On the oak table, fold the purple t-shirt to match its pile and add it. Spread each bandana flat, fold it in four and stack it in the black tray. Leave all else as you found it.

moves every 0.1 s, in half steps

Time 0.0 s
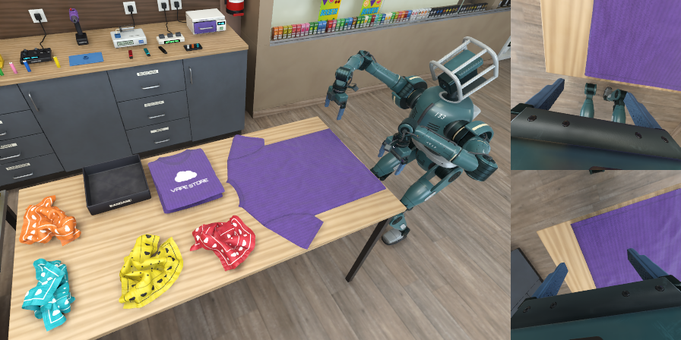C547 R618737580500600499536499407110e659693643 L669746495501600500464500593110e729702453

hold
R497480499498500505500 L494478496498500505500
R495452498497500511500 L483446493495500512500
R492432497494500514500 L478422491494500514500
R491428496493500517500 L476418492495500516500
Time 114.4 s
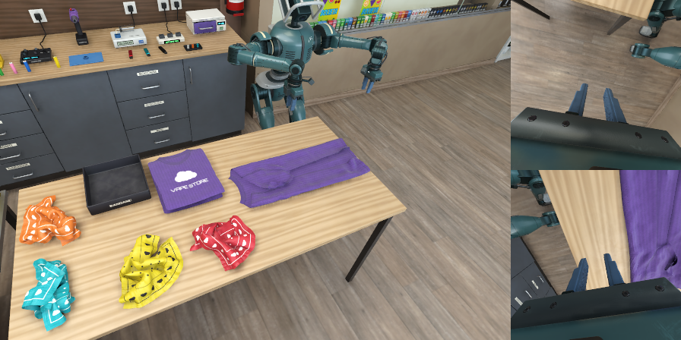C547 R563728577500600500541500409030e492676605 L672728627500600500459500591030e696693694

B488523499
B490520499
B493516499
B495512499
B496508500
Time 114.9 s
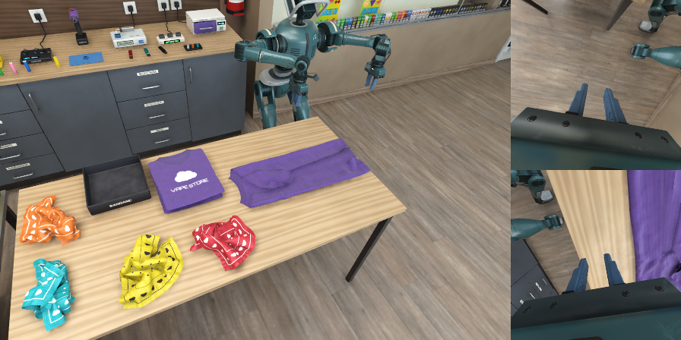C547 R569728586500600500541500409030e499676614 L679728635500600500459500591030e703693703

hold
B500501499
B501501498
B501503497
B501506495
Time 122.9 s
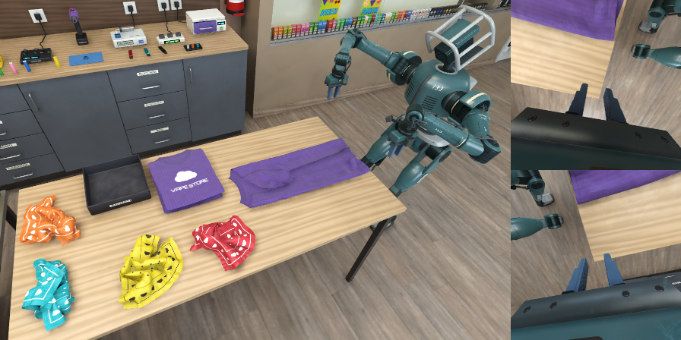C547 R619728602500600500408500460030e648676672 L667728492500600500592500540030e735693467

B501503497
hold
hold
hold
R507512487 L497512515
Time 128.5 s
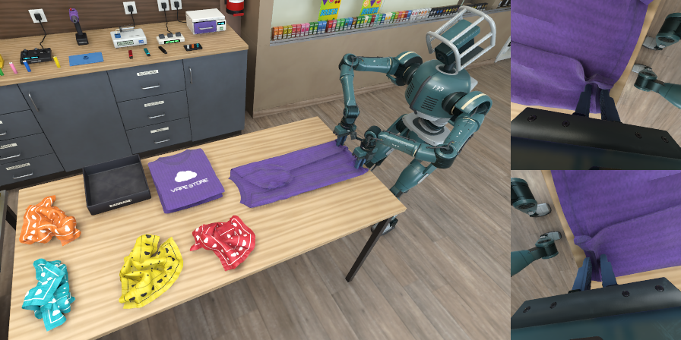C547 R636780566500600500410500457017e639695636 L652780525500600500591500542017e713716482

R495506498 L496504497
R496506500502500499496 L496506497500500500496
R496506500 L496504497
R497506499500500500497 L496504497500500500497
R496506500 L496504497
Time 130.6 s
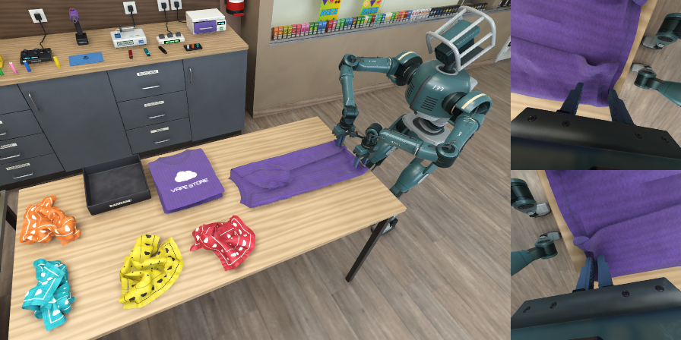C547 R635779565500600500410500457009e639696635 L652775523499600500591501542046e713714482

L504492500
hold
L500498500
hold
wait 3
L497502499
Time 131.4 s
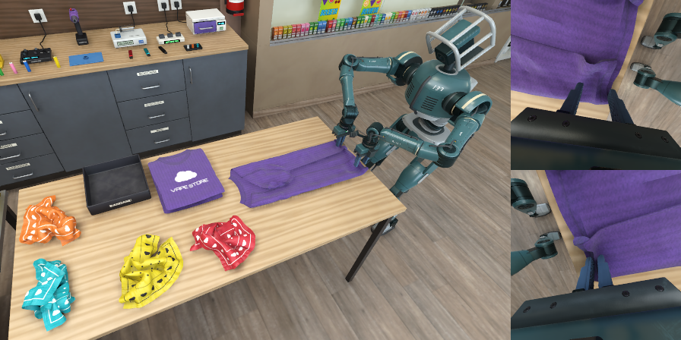C547 R635779565500600500410500457009e639696635 L652774523500600500591500542046e713713481

hold
hold
hold
hold
L498510501
L498518501
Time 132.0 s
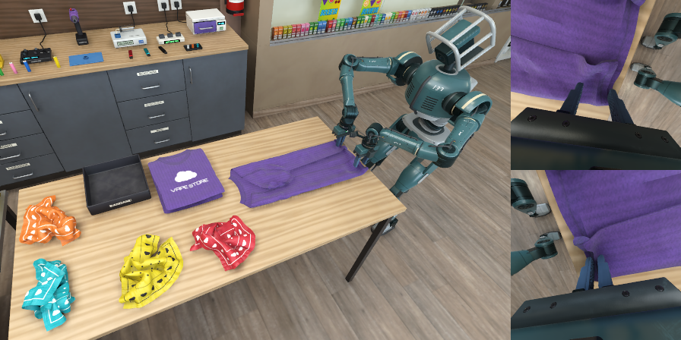C547 R635779565500600500410500457009e639696635 L652776523500600500591500542046e713714481

L498522501
L498522501
L498522501
L498520501
L498512501
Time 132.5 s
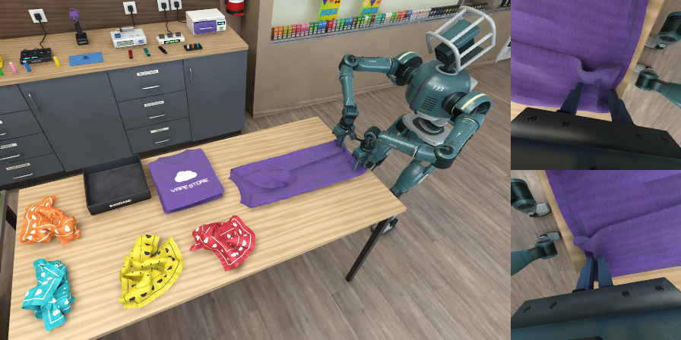C547 R635779565500600500410500457009e639696635 L652780524500600500591501542046e713717482

hold
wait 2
L499506498502500499495
L497506499502500499490
L496506497500498500490
L497506499499498498496
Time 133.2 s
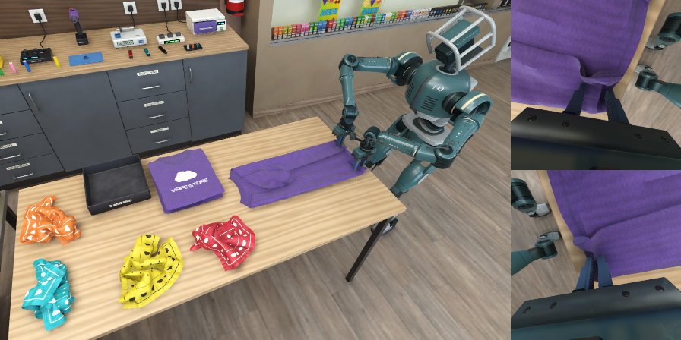C547 R635779565500600500410500457009e639696635 L651780524500600500591500542036e713717483

L496506497
L496506497500500500495
L496506497
L496506497500500500496
hold
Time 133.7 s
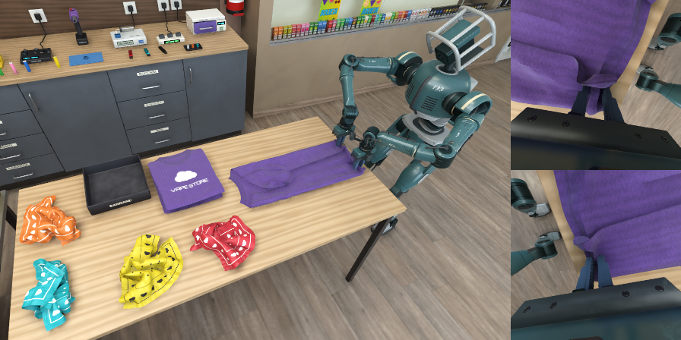C547 R635779565500600500410500457009e639696635 L650780523500600500590500543025e712717483

L496506497500500500495
Le498494501
L496506497500500500495
hold
L496506497501500497496
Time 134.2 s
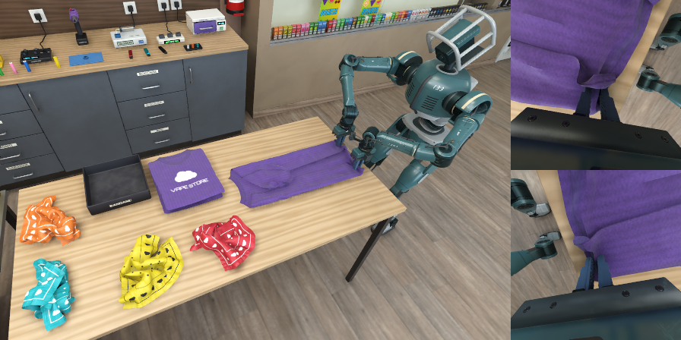C547 R635779565500600500410500457009e639695635 L650780523499600500591501543017e712716483

hold
L496506497500500500496
L496506497
L496506497500500500496
L495506496
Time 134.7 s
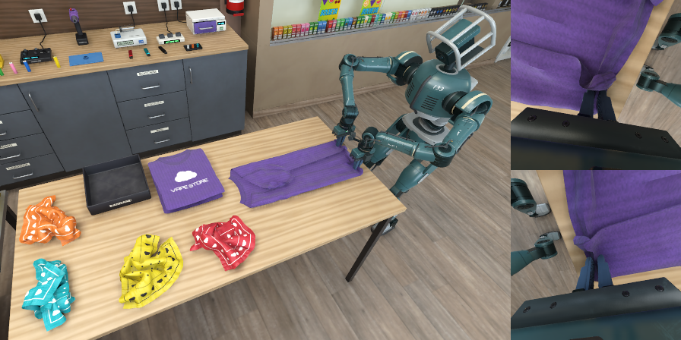C547 R635779565500600500410500457009e639695635 L649780523500600500591500542008e711716484

L496506497
L496506497
L496506497
L496506497
hold
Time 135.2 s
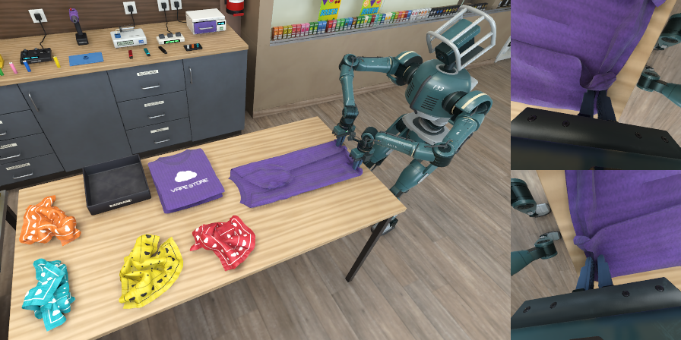C547 R635779565500600500410500457009e639695635 L648780522500600500591500542008e711716484

hold
R501494502 L502494499
R504482503 L504482500
R506472504 L508472503
R509468504 L510468506
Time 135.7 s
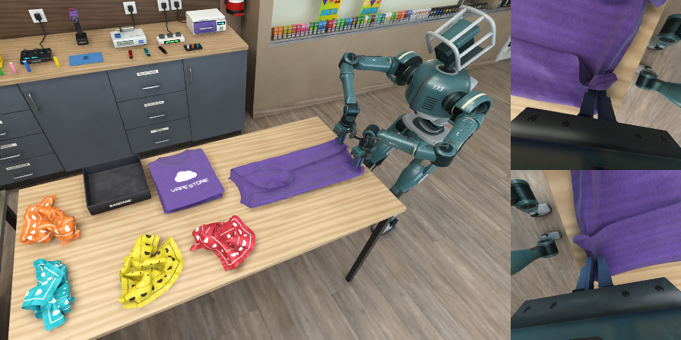C547 R636775566500600500410500457009e639693636 L649776523500600500590500543008e712714483

R512468505 L512468505
R514470506 L516470505
R518468509 L520468508
R522468511 L523468510
R526470511 L527468513
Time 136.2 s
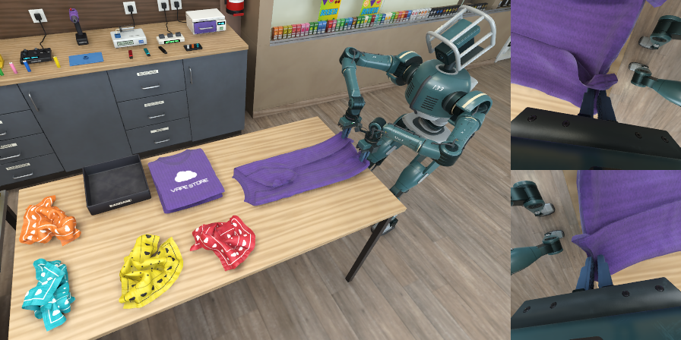C547 R641766568500600500410500457009e640688640 L654767525500600500590500543008e714711480

R530470514 L531470513
R532470515 L535470516
R536472517 L536470517
R539472518 L539472518e511480487
R540474517 L541474519e509484491
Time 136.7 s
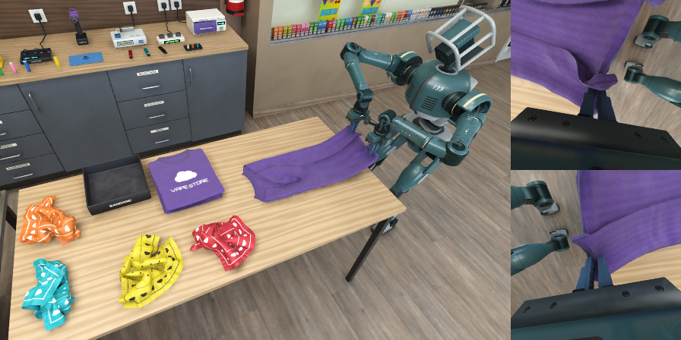C547 R650758573500600500410499457009e640683645 L664759530500600500590500543008e717707477

R540476517 L541476519e511488490
R539478518 L540478517e508490494
R536478517 L540480517
R536480517 L538480517
R535482516 L536482517
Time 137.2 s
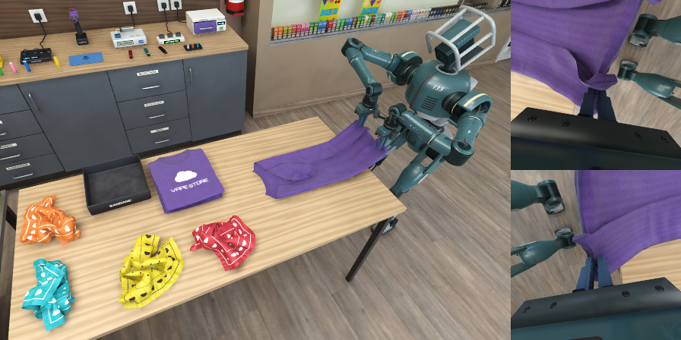C547 R661752578500600500410500457009e642679649 L675753535500600500590500543008e719704475

R535484516 L536484517
R535486516e505482506 L535486516
R532486515 L534488514
R530488514 L532488515
R529490512 L530490514
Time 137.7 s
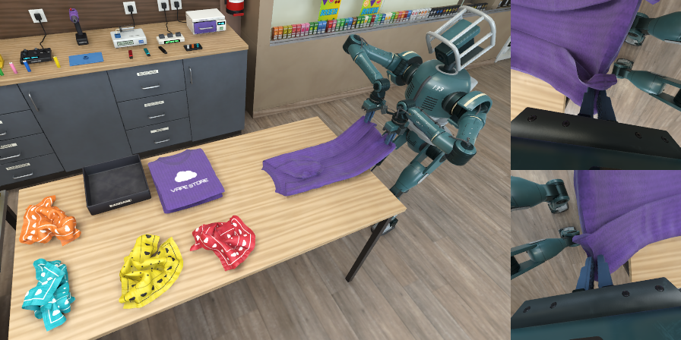C547 R669749582500600500410500457009e643675650 L684749539500600500590500543008e720703474

R527492513 L527492513
R523494510 L523494510
R514496506 L514496506
hold
hold
hold
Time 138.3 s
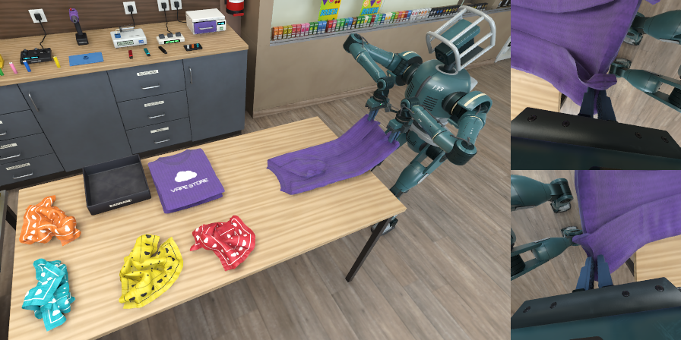C547 R674747584500600500410500457009e643674651 L688748541500600500590500543008e720702474

hold
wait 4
R483486493 L484486495
R463470485 L467470488
R449460479 L455460483
R443456477 L451456480
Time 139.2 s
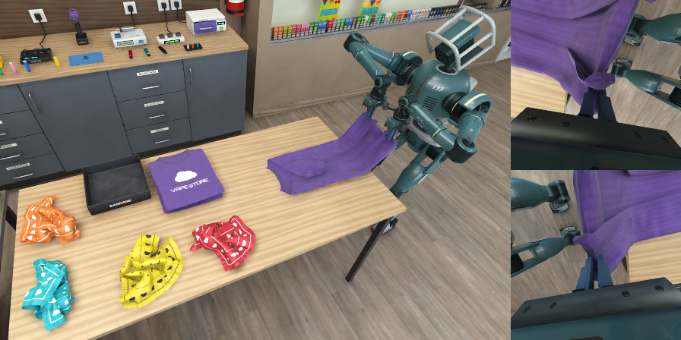C547 R667742581500600500410500457009e644673652 L682743539500600500590500543008e719700475

R442454476 L449454479
R442454476 L449454479
R449460479e504484491 L454458481e491462509
R460466483 L463466485e496454506
R477480490 L480482492e496472506
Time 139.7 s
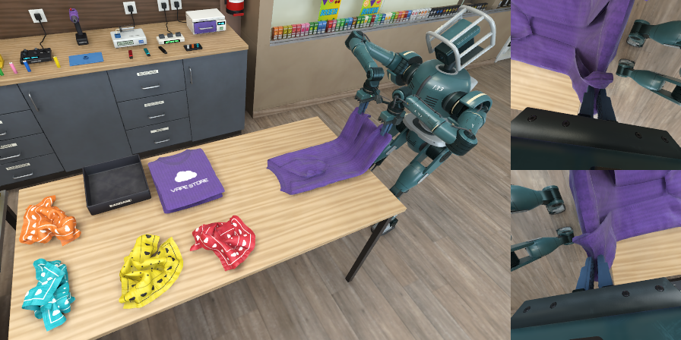C547 R652731575500600500410500457009e645670650 L669731533500600501590499543008e717691477

L494494496e499490503
hold
hold
hold
hold
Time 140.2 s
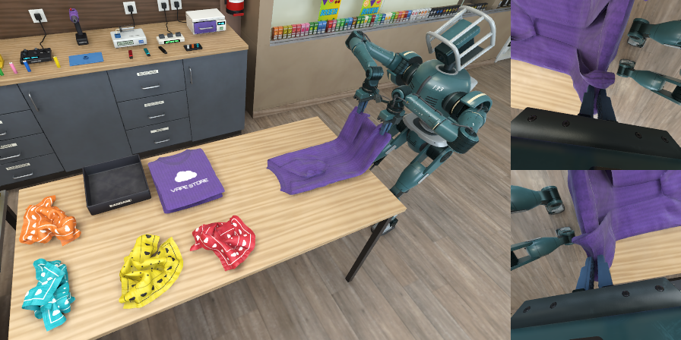C547 R651730574500600500410500457009e645670650 L669731533500600500590500543008e717690477

hold
B503500500
B511500500
B524500500
B537499501
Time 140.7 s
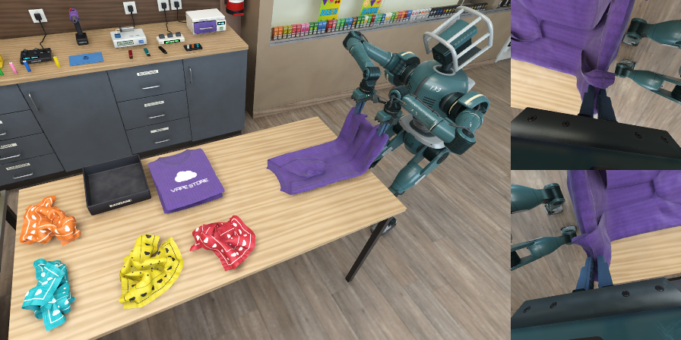C547 R645730572499600500410499457009e640670648 L663730530500600500590500543008e712690475

B548499502
L497502499 B555499502
B560499501
B562499501
B560499502
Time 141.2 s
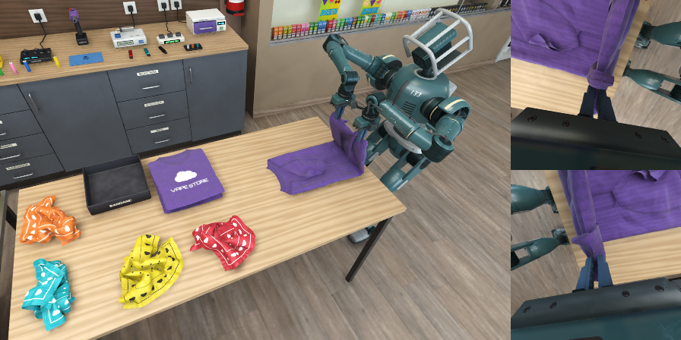C547 R616730558500600500410500457009e612670635 L634731517500600500590500543008e685690463

B555500502
B547500501
B537499501
B525499501
B512500500
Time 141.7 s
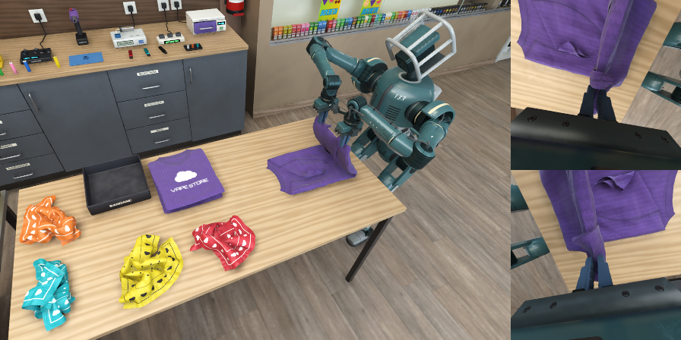C547 R597730549500600500410500456009e590670625 L614731508500600501590499544008e664690453

hold
hold
hold
hold
hold
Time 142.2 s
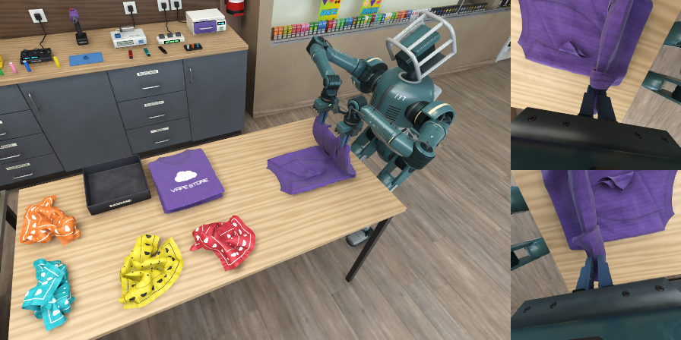C547 R597730550500600500410500456009e590670625 L615731508500600500590500544008e664690453

hold
hold
hold
hold
R483508493 L486508494
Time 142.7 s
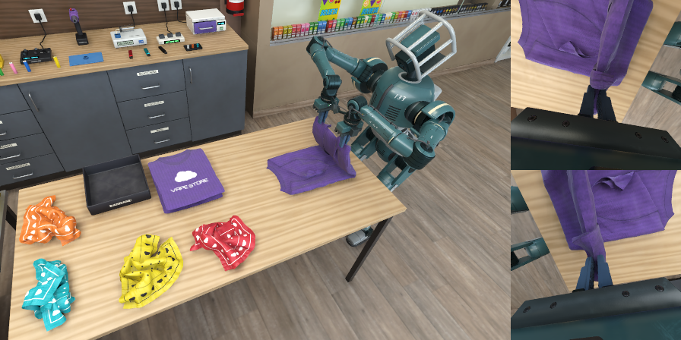C547 R597730549500600500410500456009e590670625 L615731508500600500590500544008e663690453

R466514486501500497500 L469516487501500497500
R456522480503500496500 L457522482
R453524479503502496500 L454524481501502497500
R451528478501502497500 L451528480503502496500
R448530477501500497500 L449532479503502496500
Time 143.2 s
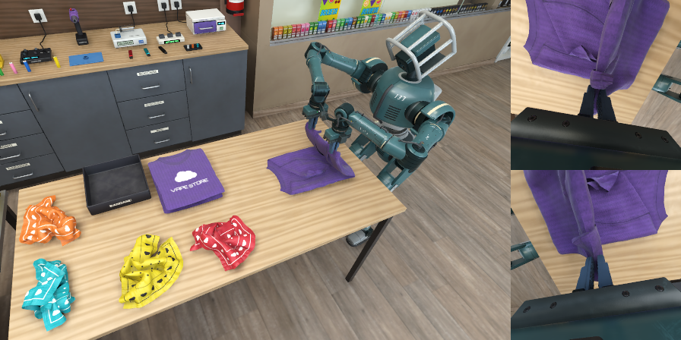C547 R584737544503600502410503457009e588675619 L602738503504600502590496543008e659693456

R445536476502500495500 L449536479501502497500
R444540475 L449540479501502497500
R445542476503502496500 L449544479502500495500
R446546478503502496500 L451546478502500495500
R449550479502500495500 L453548479503500496500
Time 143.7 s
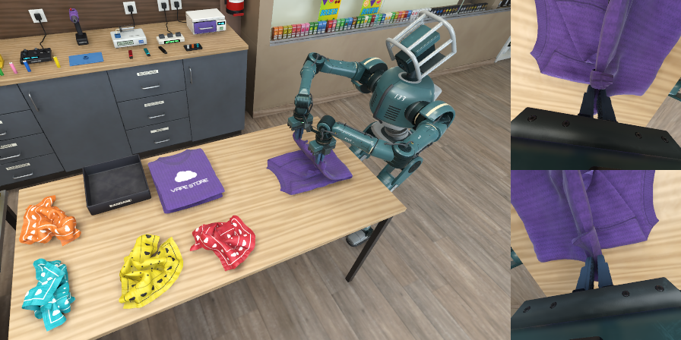C547 R569748537508600504410509458009e586683608 L589749497508600504590491542008e652699462

R453550479502500495500 L457552482503500496500
R458552479503500496500 L460552483502500495500
R459552481503500496500 L462552483502500495500e473518539
R462548483502500495500 L466548486503500496500e475516538
R468544485 L471544488503500496500e477518539
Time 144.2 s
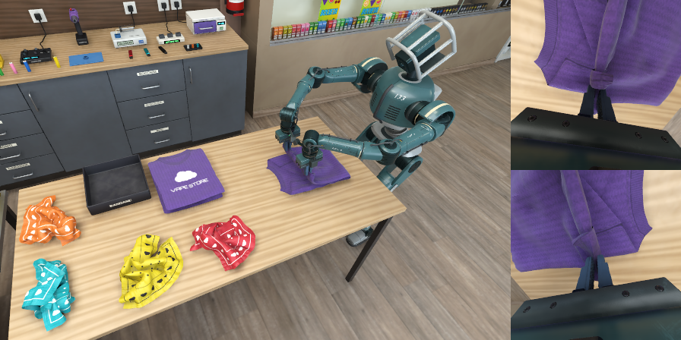C547 R558762532514599506410515458009e588695595 L579763492513599506590485542008e645705472

R473542487501500497500 L477542490502500495500e477520543
R477536490503500496500 L480536492e478516541
R488522495 L489522497501500497500e489510526
Le496500509
L500498500
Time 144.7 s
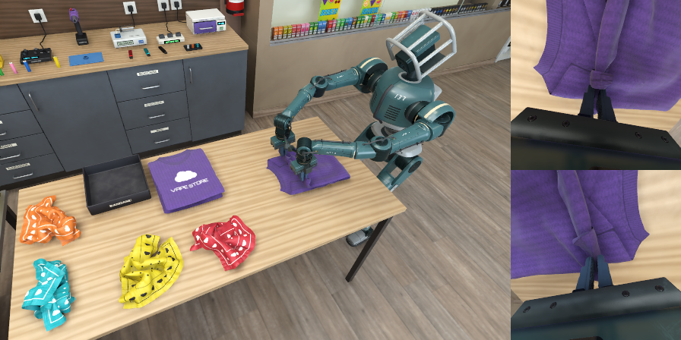C547 R555769530515599507411517458009e592702585 L575769491516598507589482542008e641708481

hold
L499500498
hold
hold
hold
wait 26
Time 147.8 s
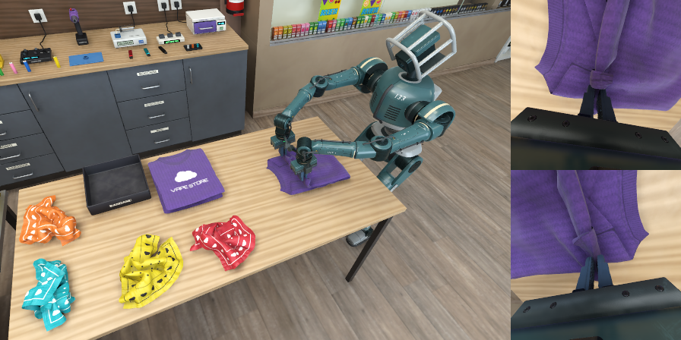C547 R555769530515599507411517458009e591701585 L575769490516598507589482542008e641708481

R492504497497500504500 L492504497498500505500
R483510493495500507500 L486510494497500508500
R480514492497500511500 L482512491496500509500
R479514490495500512500 L480512492495500512500
R479512490495500512500 L480512492495500512500
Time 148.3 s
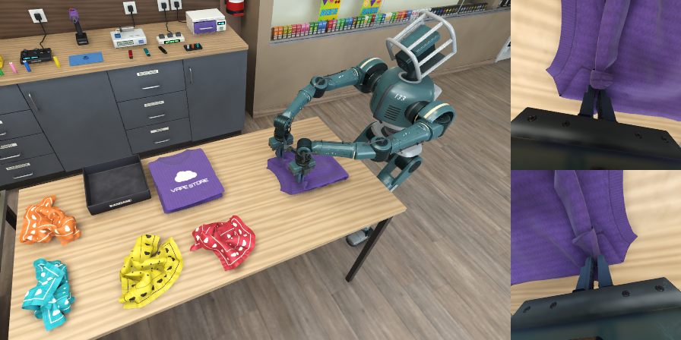C547 R550771528507600503410508458009e592702585 L571772489508600504590491543008e641708481

R481512494495500512528 L483510493496500509528
R488508495 L489506497
hold
hold
hold
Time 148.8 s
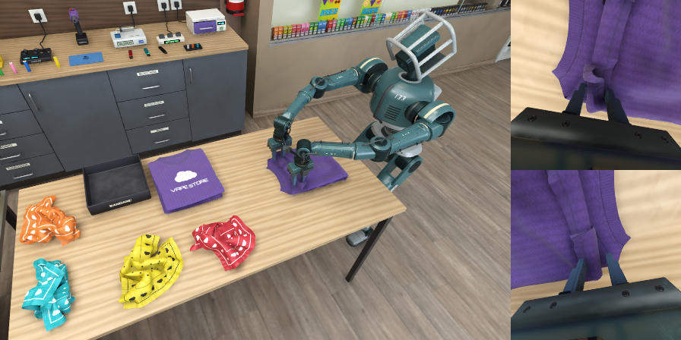C547 R548773528503600502409504458037e592703585 L569773488505600502590495543036e641709481

hold
R500496500 L497496499
R492480497499500503500 L491482496499500503500
R485462492497500504500 L483466493496500506500
R490452494497500504500 L486454494496500506500
R500448500499500503500 L497450499498500505500
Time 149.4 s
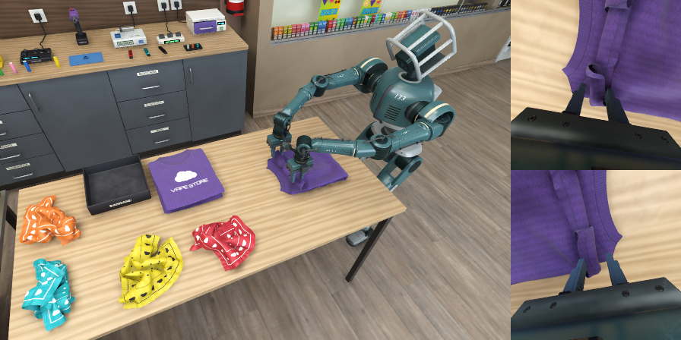C547 R546766526501600500409501458037e592700585 L567767487502600501590498543036e640706481

R516442510499500503500 L513444504
R537440515 L531442511
R551450521e484448560 L545446517e531470446
R558464524 L554458522500500500500
R560480525 L558474522
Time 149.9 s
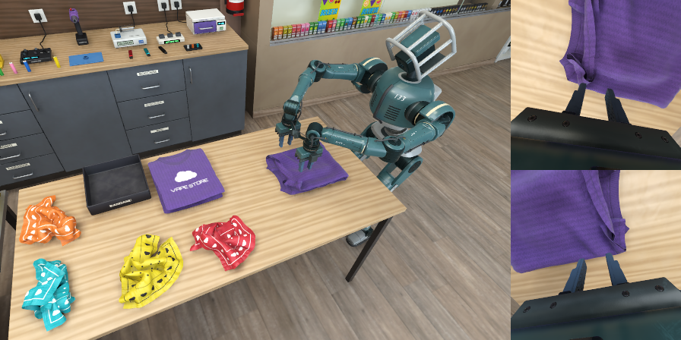C547 R556752531499600500409499458037e587687599 L575753490500600500590500543036e647699469

R561492527501500497503 L559488523500500500503
R564496528 L560494525
R567496529500500500500 L561496527
R571496529 L567496529
R572498530 L569496530e532496470
